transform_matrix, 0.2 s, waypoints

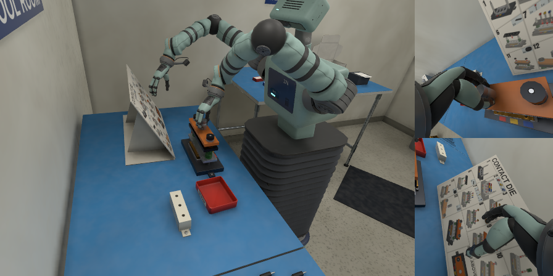R 549 -265 189, 1 0 -100, 82 57 0, 70, tips 12 -2 104, 20 80 105, 6 81 105. L 436 3 152, 0 1 -100, -78 -62 0, 21, tips 12 -22 105, 20 -56 105, 5 -56 105. Base. Camera 732 786 619, -32 -78 -53, -94 33 7
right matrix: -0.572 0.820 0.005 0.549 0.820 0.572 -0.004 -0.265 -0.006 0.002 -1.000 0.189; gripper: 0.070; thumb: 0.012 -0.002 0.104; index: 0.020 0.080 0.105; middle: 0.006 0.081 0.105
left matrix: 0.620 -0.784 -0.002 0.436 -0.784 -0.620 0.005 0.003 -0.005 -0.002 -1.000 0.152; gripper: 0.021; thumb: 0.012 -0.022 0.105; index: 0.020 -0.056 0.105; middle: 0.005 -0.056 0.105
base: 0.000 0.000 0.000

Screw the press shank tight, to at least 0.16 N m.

right matrix: -0.572 0.820 0.005 0.549 0.820 0.572 -0.005 -0.264 -0.007 0.002 -1.000 0.189; index: 0.020 0.081 0.105
left matrix: 0.542 -0.840 -0.003 0.436 -0.840 -0.542 0.006 0.004 -0.007 -0.001 -1.000 0.152; gripper: 0.005; thumb: 0.014 -0.037 0.101; index: 0.019 -0.051 0.104; middle: 0.005 -0.050 0.103
